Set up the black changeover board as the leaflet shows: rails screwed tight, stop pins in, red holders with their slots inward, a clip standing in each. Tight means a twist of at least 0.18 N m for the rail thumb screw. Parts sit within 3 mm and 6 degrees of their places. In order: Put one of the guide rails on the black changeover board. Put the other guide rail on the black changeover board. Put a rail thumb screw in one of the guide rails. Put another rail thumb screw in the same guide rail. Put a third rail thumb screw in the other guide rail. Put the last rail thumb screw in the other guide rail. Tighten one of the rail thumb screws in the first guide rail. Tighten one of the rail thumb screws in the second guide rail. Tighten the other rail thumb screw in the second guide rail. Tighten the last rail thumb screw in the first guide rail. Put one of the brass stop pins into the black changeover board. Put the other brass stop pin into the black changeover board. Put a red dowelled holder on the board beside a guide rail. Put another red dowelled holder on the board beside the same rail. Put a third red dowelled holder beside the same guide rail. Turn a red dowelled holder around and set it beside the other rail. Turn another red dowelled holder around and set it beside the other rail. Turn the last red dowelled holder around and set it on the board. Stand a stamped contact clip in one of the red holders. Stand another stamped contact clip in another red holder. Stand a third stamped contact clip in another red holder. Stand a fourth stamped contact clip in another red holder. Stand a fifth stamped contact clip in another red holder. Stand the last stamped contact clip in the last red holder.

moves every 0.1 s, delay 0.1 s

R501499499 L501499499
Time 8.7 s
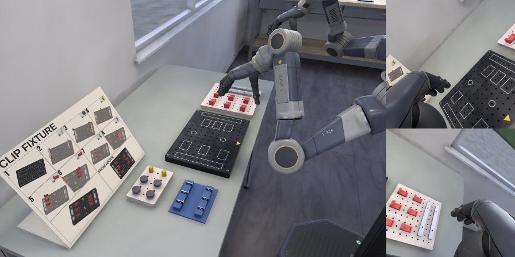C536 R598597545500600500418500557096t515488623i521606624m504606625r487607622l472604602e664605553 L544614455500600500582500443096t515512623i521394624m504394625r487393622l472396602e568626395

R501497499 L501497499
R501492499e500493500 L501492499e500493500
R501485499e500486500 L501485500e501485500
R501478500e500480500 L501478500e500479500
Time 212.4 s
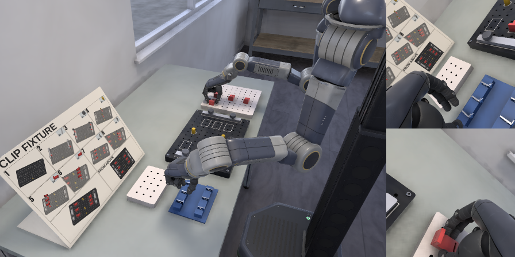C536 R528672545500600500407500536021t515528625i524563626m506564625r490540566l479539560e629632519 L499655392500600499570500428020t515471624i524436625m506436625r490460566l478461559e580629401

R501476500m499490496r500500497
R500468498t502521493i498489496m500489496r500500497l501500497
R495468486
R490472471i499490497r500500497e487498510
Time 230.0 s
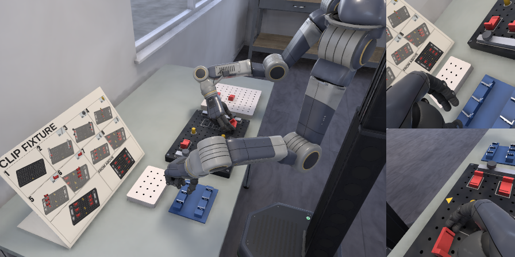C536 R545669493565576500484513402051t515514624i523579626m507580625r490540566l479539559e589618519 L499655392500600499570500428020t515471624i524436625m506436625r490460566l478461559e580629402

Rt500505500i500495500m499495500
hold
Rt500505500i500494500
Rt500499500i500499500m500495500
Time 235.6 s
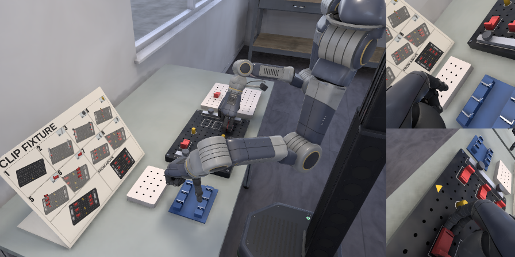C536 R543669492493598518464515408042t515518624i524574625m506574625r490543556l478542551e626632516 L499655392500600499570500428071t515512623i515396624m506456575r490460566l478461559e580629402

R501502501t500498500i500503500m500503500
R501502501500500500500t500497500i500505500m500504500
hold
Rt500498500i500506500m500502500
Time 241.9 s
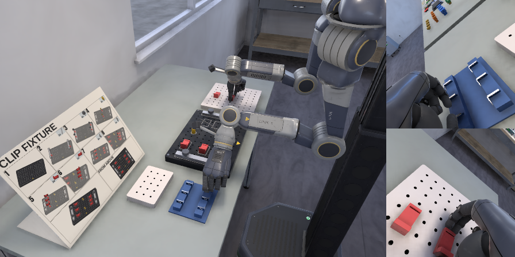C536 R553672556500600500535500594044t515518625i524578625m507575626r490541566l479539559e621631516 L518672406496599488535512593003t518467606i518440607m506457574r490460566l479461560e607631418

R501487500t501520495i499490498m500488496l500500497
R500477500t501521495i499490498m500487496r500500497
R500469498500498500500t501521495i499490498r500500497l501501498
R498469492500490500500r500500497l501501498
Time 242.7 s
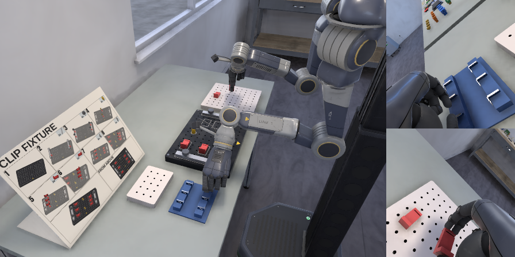C536 R550656549500600500500500600040t515519624i523574625m506574625r490541559l479541554e626632516 L518672406496599488535512593003t518467606i518440607m506457574r490460566l479461560e607631418

R492500475500461500500r500501498l500501498
R491500475499461500500
R491500475499461500500r499501498
R492500475500461501500
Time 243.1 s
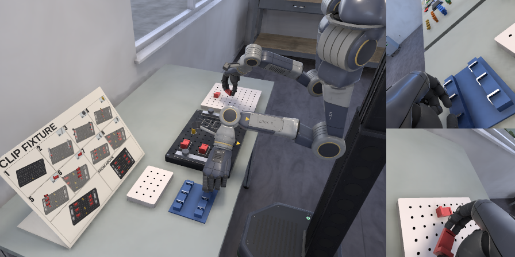C536 R547656539500600500449500586040t515519624i523574625m506574625r490542557l478541552e634632515 L518672406496599488535512593003t518467606i518440607m506457574r490460566l479461560e607631418

R492499475500462501500
R492499475499462500500
R492500475499461500500
R491500475500461501500
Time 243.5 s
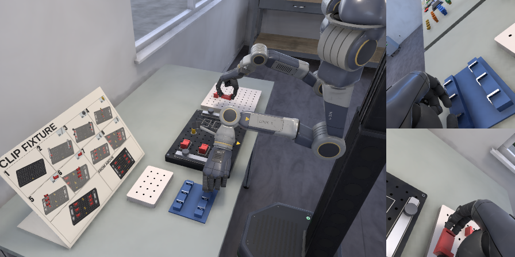C536 R543656527501600500410501543040t515519624i523574625m506574625r490542556l478542551e639632514 L518672406496599488535512593003t518467606i518440607m506457574r490460566l479461560e607631418

R491500475500461501500
R492500475500461500500
R492500475499461500500
R491499475499461500500
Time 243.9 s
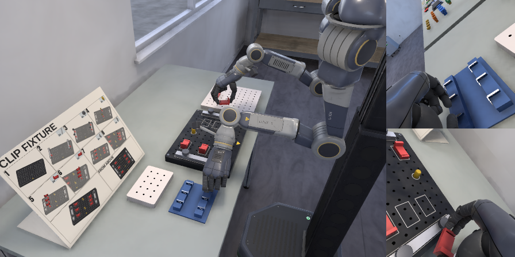C536 R538656516500600500401500484040t515519624i523574625m506574625r490542556l478542551e635632514 L518672406496599488535512593003t518467606i518440607m506457574r490460566l479461560e607631418

R491499475500461500500
R492500475500462500500
R492500475499463500500
R493502478499466500500
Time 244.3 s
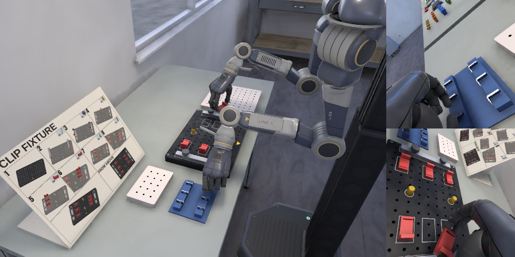C536 R534656505500600500427501431040t515519624i523574625m506574625r490542556l478542551e622631517 L518672406496599488535512593003t518467606i518440607m506457574r490460566l479461560e607631418

R495506482500471500500
R497516488500482500500
R499523494500492500500
R501522498500497500500
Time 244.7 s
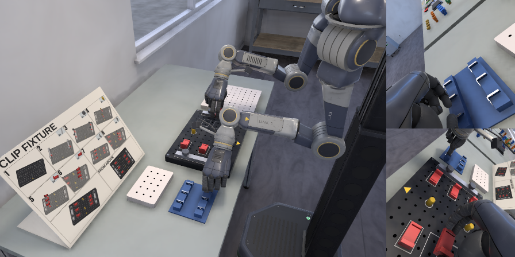C536 R531661497501600500463501407040t515519624i523574625m506574625r490542556l478542551e611629520 L518672406496599488535512593003t518467606i518440607m506457574r490460566l479461560e607631418

R502516500
R502508500
R501502500
R501499500500500501500
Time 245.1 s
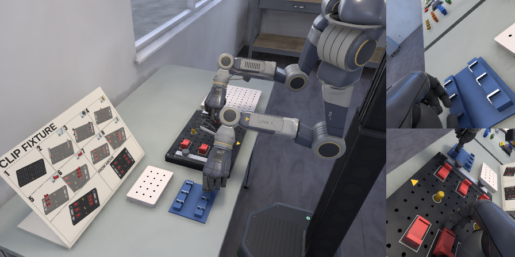C536 R531667497501600500464501407040t515519624i523574625m506574625r490542556l478542551e612629519 L518672406496599488535512593003t518467606i518440607m506457574r490460566l479461560e607631418

R501499500
hold
R501500501500499501500
R501501501499498501500
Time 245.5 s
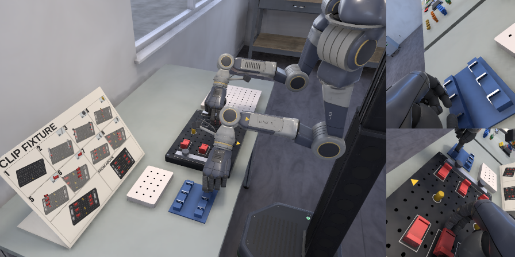C536 R531667496500600500465500406040t515519624i523574625m506574625r490542556l478542551e612629519 L518672406496599488535512593003t518467606i518440607m506457574r490460566l479461560e607631418

R502502501
R501503501
R501504500
R501504500
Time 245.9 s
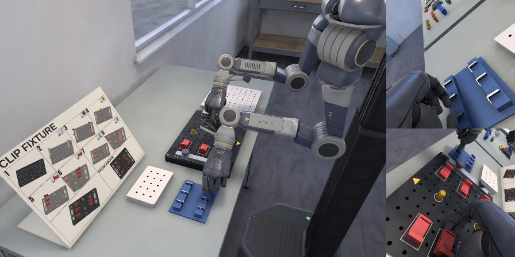C536 R531668497500600499466499406040t515519624i523574625m506574625r490542556l478542551e612629520 L518672406496599488535512593003t518467606i518440607m506457574r490460566l479461560e607631418

R501506500
R501506500
R501503500
hold
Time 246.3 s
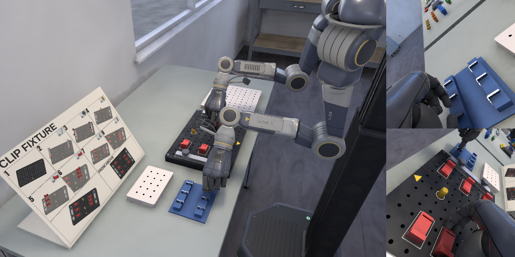C536 R531671497500600499466499406040t515519624i523574625m506574625r490542556l478542551e612629519 L518672406496599488535512593003t518467606i518440607m506457574r490460566l479461560e607631418

hold
R501501500t500511498i500495499m500494498
Rt499500500i500499500m500499500
Rt500498500i500502500m500501500
Rt500497500i500503500m500503500
Rt500497500i500504500m500503500
Ri500502500m500503500
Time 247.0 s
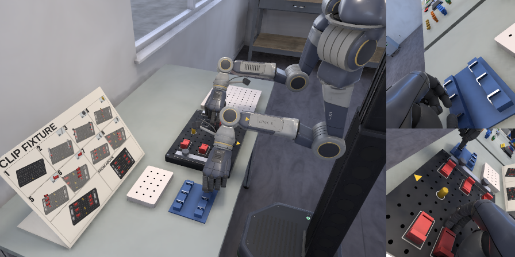C536 R531671497499600500466499406044t515517624i523576625m506576625r490542556l478542551e612629519 L518672405496599488535512593003t518467606i518440607m506457574r490460566l479461560e607631418

Rt500497500
Rt500497500i500499500
R502497500t500496500
R502491500m500501500
R501480501500501500500t500499500m500501500r500498502l500499502
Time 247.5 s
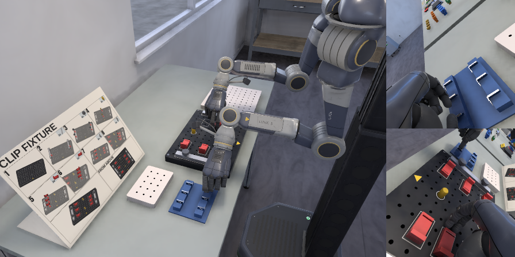C536 R531669497500600499466499406049t515514624i524578625m506578625r490542556l478542551e612629519 L518672406496599488535512593003t518467606i518440607m506457574r490460566l479461560e607631418

R501470503500503500500i500501500r500498506l500499503
R501472508500511500500t500499500i500503500m500502500l500499503
R502483517500523500500l501498504
R503493523500533500500r500500502
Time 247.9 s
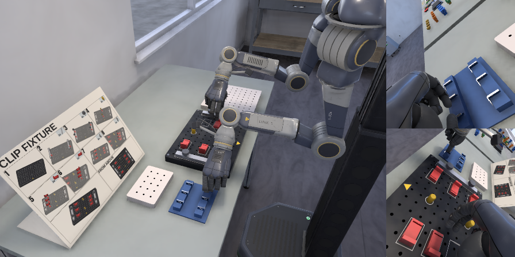C536 R531659499499600500454499411051t515513624i524579625m506580625r490540561l478540554e612629520 L518672406496599488535512593003t518467606i518440607m506457574r490460566l479461560e607631418

R503498527500537500500r500500502l501499503
R503499528501538500500r500500502
R502500528501539500500r500500502l500500502
R502500527500539500500r500500502l500500502
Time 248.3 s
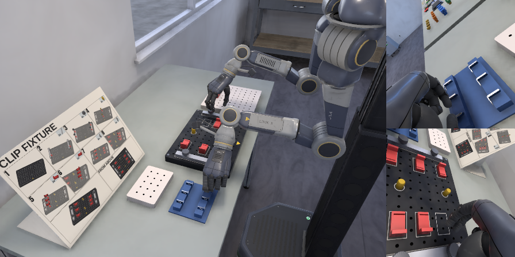C536 R532658512500600500413500450053t515513624i524580625m506581625r490540564l479539558e624632517 L518671406496599488535512593003t518467606i518440607m506457574r490460566l479461560e607631418

R502500527500539500500r500500502
R503500528501539500500
R503499528501539500500
R503499527500540500500
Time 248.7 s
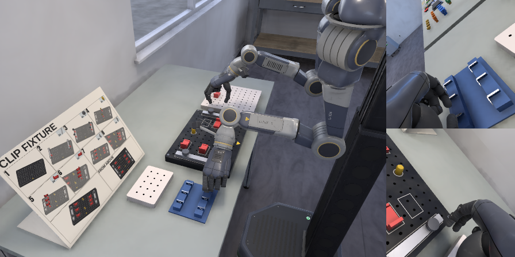C536 R533658526500600500401500515053t515513624i524580625m506581625r490540566l478539560e632632515 L518672406496599488535512593003t518467606i518440607m506457574r490460566l479461560e607631418

R502500527500540500500
R502500527500539499500
R502500528501539499500
R502500528501539500500
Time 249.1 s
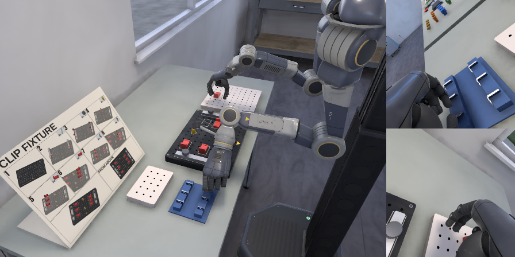C536 R534658538501600500428500569053t515513624i524581625m506581625r490540566l478539560e628632515 L518672406496599488535512593003t518467606i518440607m506457574r490460566l479461560e607631418

R503500527500539500500
R503500528500540499500
R502499528500540499500
R502499527501538500500
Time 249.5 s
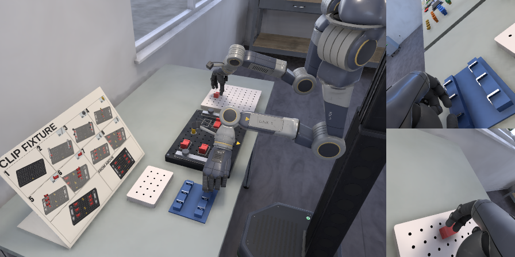C536 R535658549501600500473501596053t515513624i524581625m506581625r490540566l478539560e619631516 L518672406496599488535512593003t518467606i518440607m506457574r490460566l479461560e607631418

R503500526501537500500
R503502523500533500500
R502507517500525500500
R502512511500516500500
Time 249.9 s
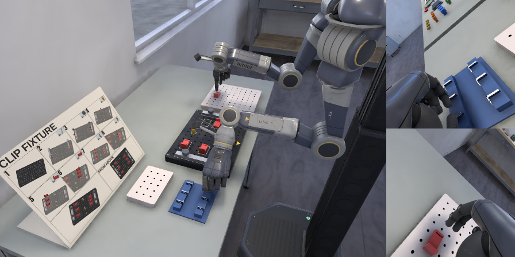C536 R535660561501600500529500596053t515513624i524581625m506581625r490540566l478539560e602626518 L518672406496599488535512593003t518467606i518440607m506457574r490460566l479461560e607631418

R502514505500508500500
R501511501
R501505500
hold
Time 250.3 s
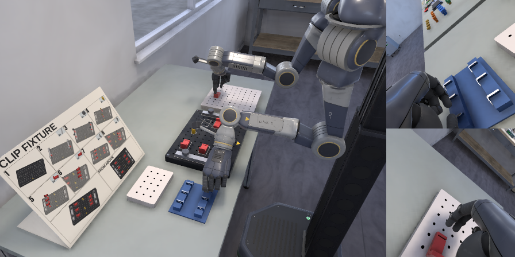C536 R535665562501600500536500593053t515513624i524581625m506581625r490540566l478539560e601625518 L518672406496599488535512593003t518467606i518440607m506457574r490460566l479461560e607631418

hold
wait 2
R501503500
R501507500501499501500
R501511500
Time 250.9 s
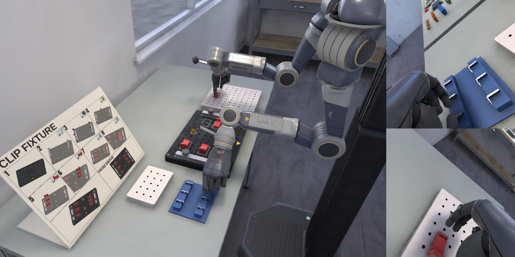C536 R535666563500600500535500594053t515513624i524581625m506581625r490540566l478539560e602625518 L518672406496599488535512593003t518467606i518440607m506457574r490460566l479461560e607631418

R502513499
R501512499
R501509500
hold
